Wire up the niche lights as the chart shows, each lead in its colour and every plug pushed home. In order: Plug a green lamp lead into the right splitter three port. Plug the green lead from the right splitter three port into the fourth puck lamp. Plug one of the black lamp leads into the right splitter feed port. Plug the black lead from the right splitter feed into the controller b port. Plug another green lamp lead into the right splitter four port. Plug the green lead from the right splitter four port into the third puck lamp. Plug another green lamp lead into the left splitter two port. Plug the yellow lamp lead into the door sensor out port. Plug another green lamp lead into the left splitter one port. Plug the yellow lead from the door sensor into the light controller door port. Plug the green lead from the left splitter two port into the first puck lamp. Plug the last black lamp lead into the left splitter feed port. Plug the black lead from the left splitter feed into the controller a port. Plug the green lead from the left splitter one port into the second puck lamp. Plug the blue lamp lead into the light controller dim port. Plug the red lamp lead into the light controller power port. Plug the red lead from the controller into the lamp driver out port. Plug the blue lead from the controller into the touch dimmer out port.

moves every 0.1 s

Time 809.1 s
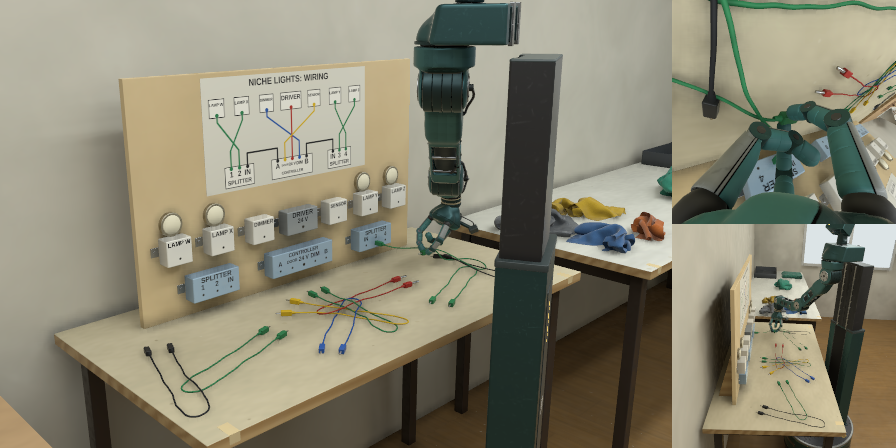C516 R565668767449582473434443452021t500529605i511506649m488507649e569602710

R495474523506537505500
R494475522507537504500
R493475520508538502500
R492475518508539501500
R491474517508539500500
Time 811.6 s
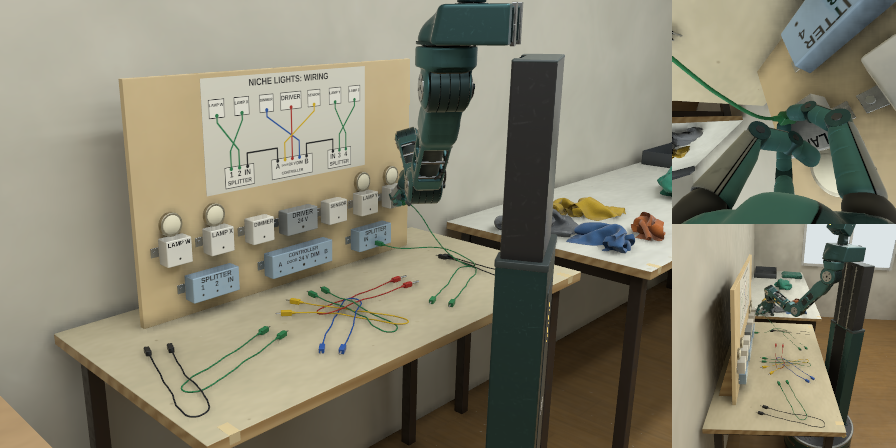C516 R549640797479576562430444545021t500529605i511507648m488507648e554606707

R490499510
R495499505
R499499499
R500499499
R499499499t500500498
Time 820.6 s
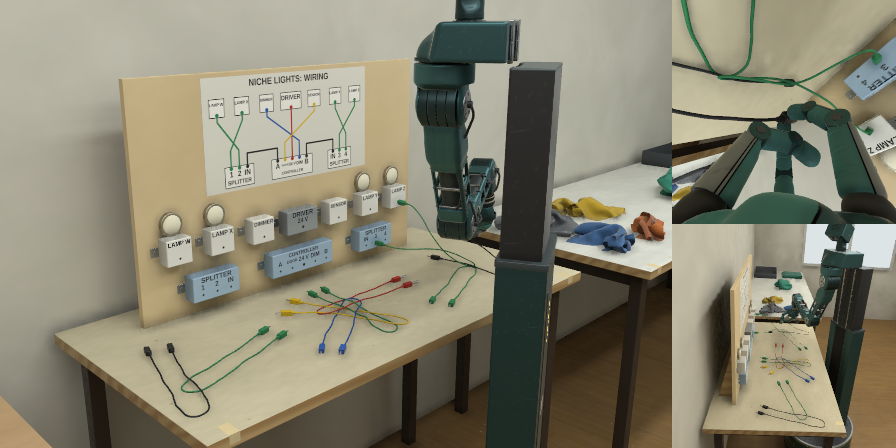C516 R587658766464575555438436546021t500530605i512507649m488507649e572626685

R452494466505500497500
R444501474503500498500
R440508485501501500500
R439512495500501502500
R440514505499500503500
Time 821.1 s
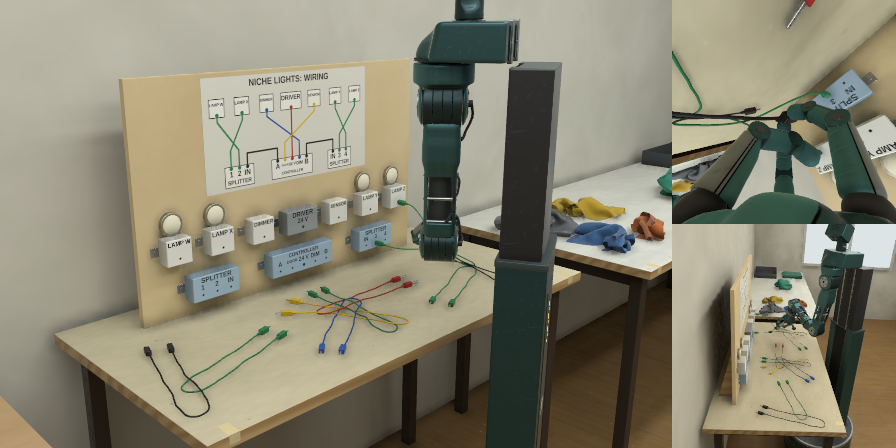C516 R557659754467573560437436544021t500529605i512507649m488507649e559632668

R442516514499500503500
R446517522498500503500
R453516527498500503500
R467512524
R480507517
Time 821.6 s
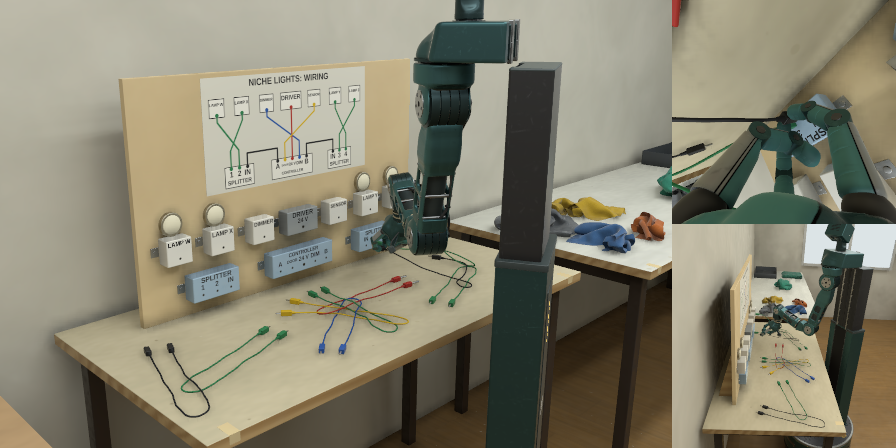C516 R532667764464573558440434546021t500530605i512507649m488507649e553630676

R489503511
R494500508500500501500
R495499507
R495500506
R494500506
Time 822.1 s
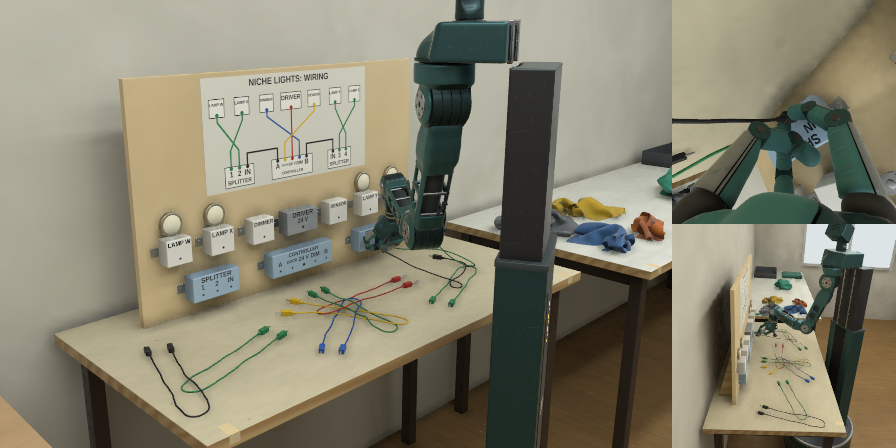C516 R527668769464573558441434546021t500529605i512507649m488507649e551628681

R495500505
R496499503
R497499503
hold
hold
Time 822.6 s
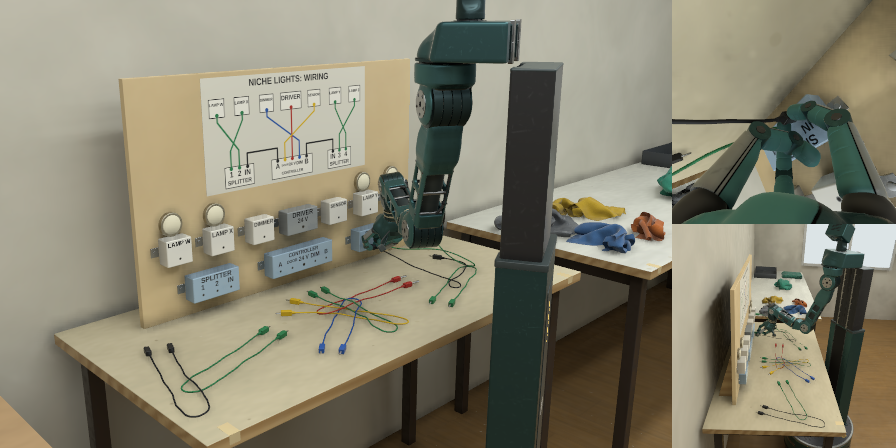C516 R526668770464573558441434546021t500530605i512507649m488507649e551628682

R493501507
R489500512
R487500514
R485499516t500500502
R487500515
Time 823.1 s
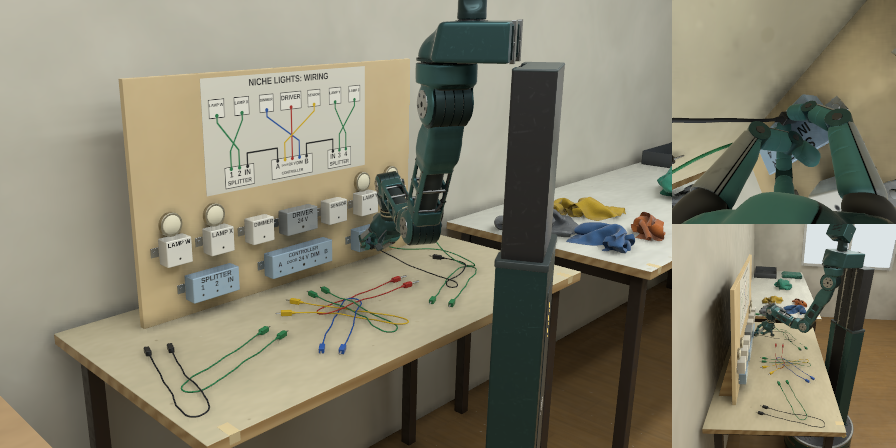C516 R524668772464574558441435547021t500529605i512507648m488507648e549626685

R489499512t500499500
R493499507t500500499
R498499502
R499499501
R498499501
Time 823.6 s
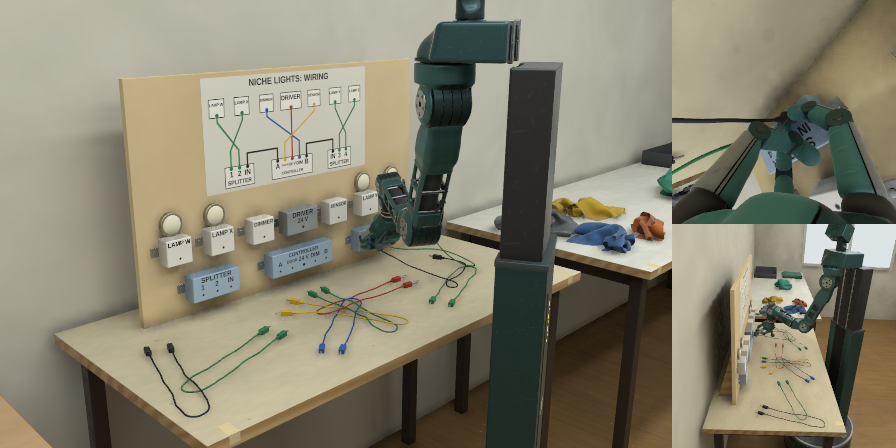C516 R524668772464573558441434546021t500529605i512507648m488507648e550627684

R498499501
hold
Rt500500502i498499497m501499498
Ri509505498m491505498
Rt500500501
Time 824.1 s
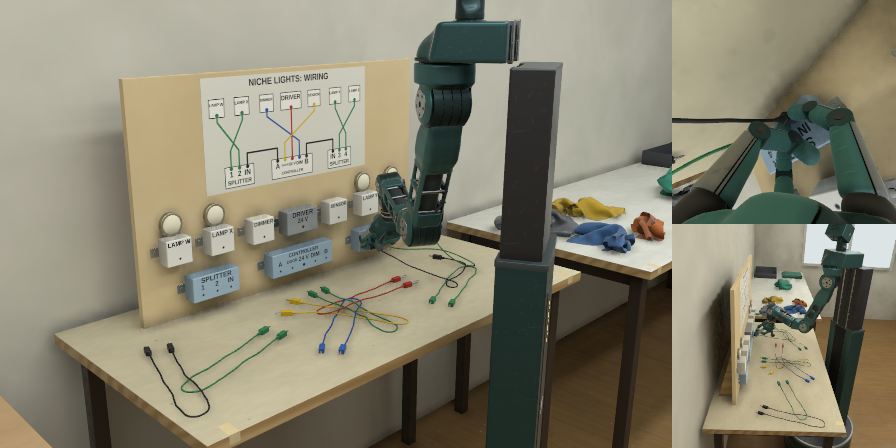C516 R524668772464573558441434546022t500529606i512507648m487507649e550627684

Rt500500499i509505498m491505498
Rt500500498i509505502m492505502
Ri503502504m497502504
Ri499499504m502499504
Ri497498503m503498503
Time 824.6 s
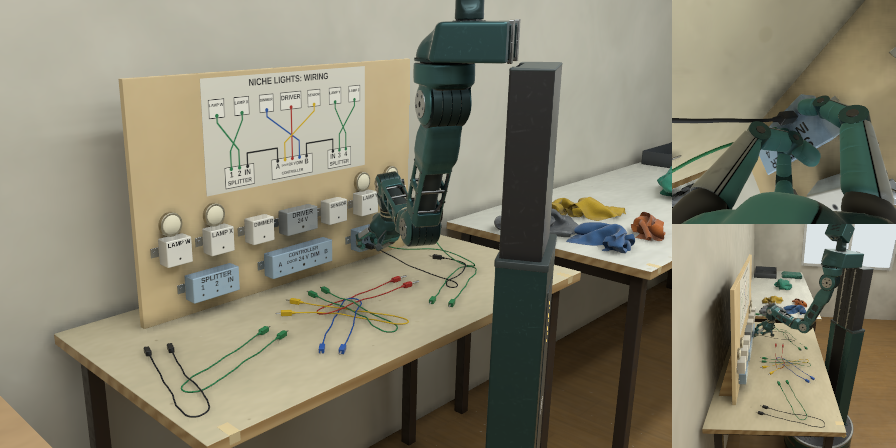C516 R524668772464573558441434546039t500530605i523513650m477513650e550627684

Rt500500501i497499502m503498502
Rt500500502i499499502
R500500500
hold
hold
R505495495
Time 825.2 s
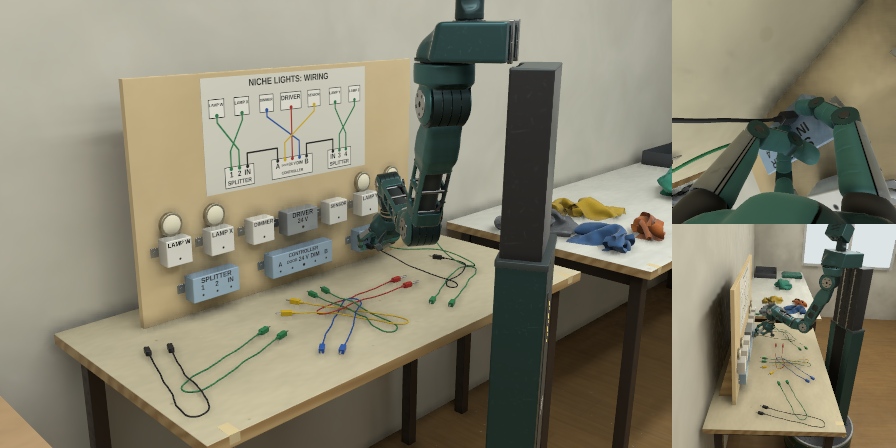C516 R524668772464573558441434546034t500530607i521512652m480512652e550627684

R514490489
R529485482500499500500
R543482479500499501500
R554482482500499501500
R559484488500498501500
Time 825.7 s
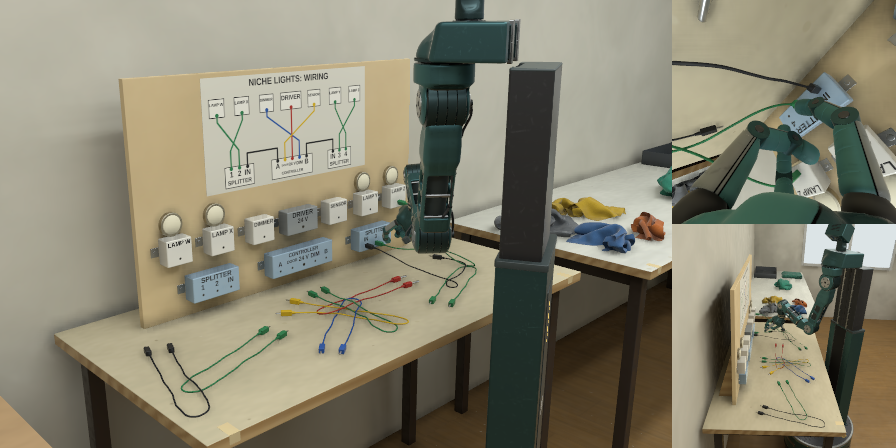C516 R545659763462572557441433545034t500529607i521512652m480512652e556630677

R561488495499497502500
R562492503499496503500
R561497514498495503500
R557502522497495503500
R547507529497494503500
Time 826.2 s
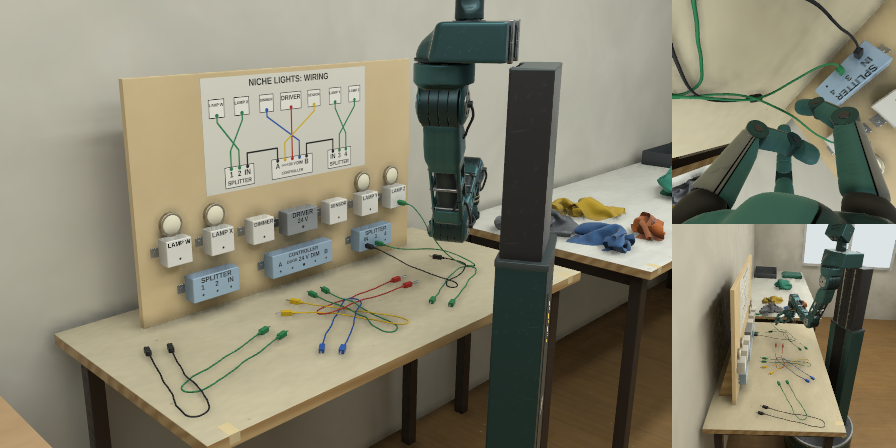C516 R577657769452572551441431542034t500530607i521512652m480512652e569625687

R536511533496494503500
R523515533496495503500
R512517531497495502500
R500521527497496501500
R492523521497497501500
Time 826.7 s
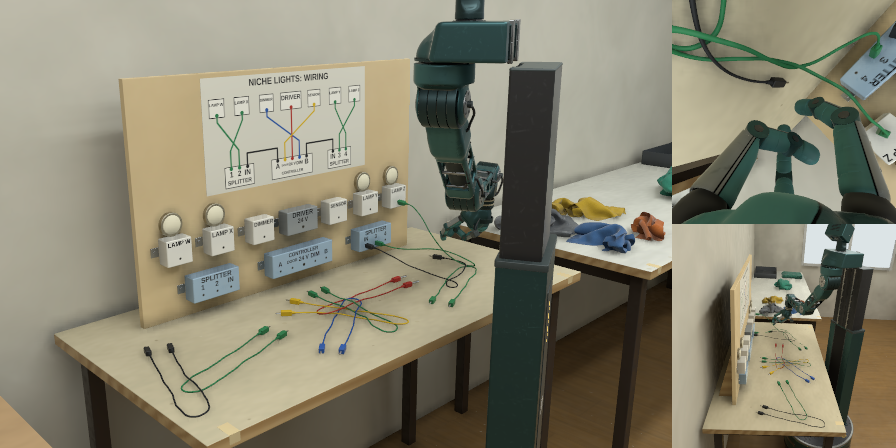C516 R584666785444572541441430541034t500530607i521512652m480512652e580611706

R487521512498498500500
R487517504499499500500
R492510500
R497503499
hold
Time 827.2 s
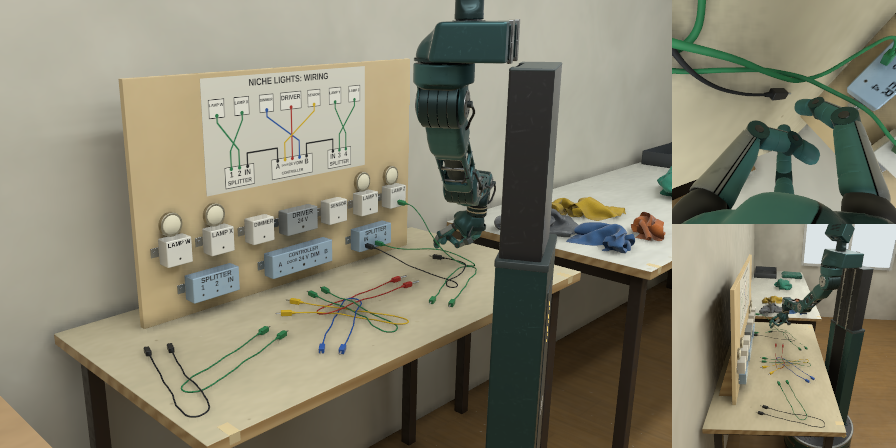C516 R580672787443572539441431541034t500530607i521512652m480512652e580607711

hold
R498503498
R496508496500499500500
R495514496
R497518497500499500500
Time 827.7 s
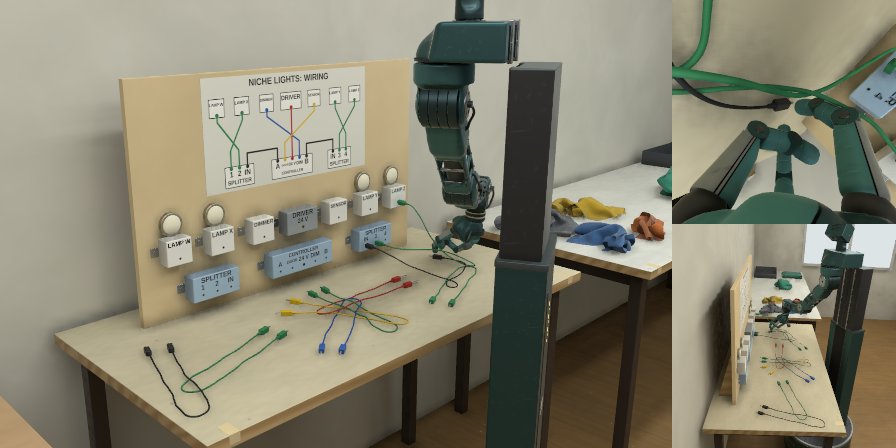C516 R579677785442572539440431540034t500529607i521512652m480512652e579608710

R499517499
R500513500
R500507500
hold
hold
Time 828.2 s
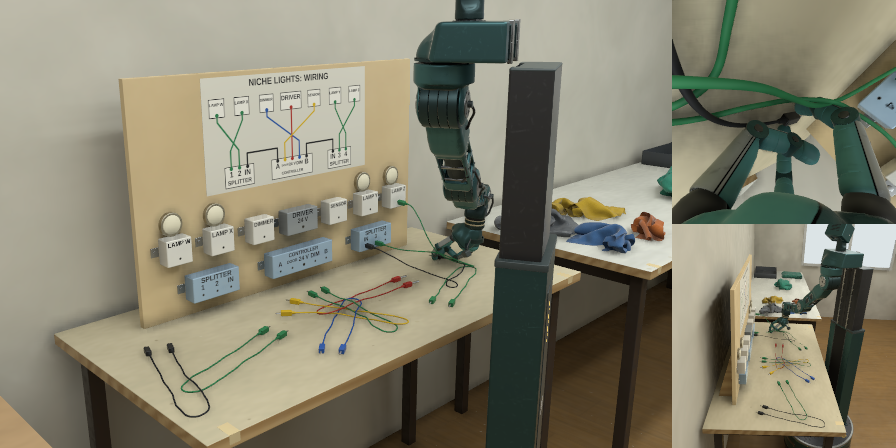C516 R579681785442572538440431540034t500530607i521512652m480512652e579606712

hold
Ri492495500m510494500
Ri482490492m518489491
Ri481489489m519489489
Ri481489488m519489488
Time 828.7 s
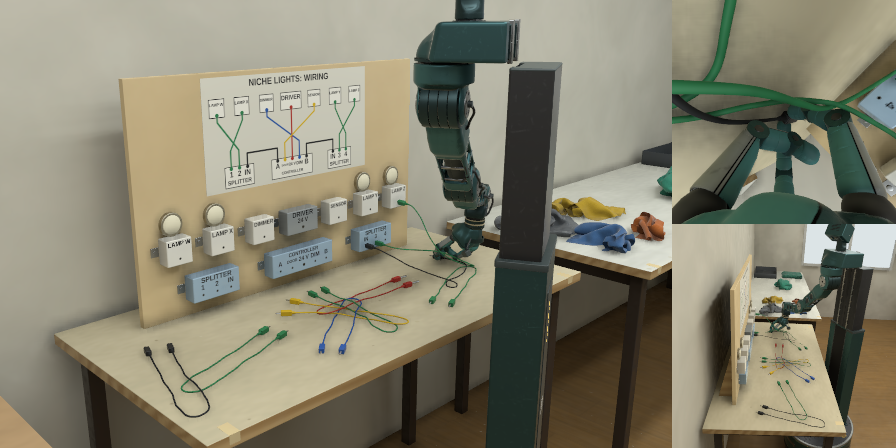C516 R579681785442572538440431540022t500530607i512507650m488507650e579606712

Ri482489487m518489487
hold
hold
Rt500500499
Rt500500498
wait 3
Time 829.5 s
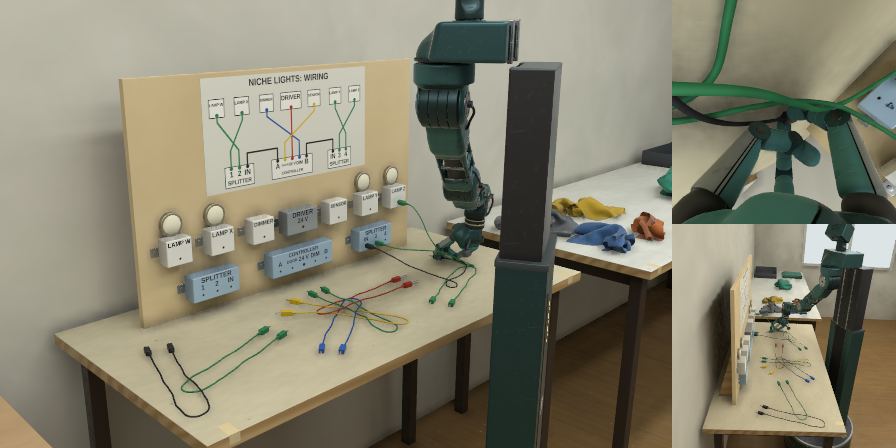C516 R579681785442572538440431540021t500530605i512507649m488507649e579606712

R502494499
R506486497501500500500
R512477491503501500500
R516470482504501500500
R515468473505502500500
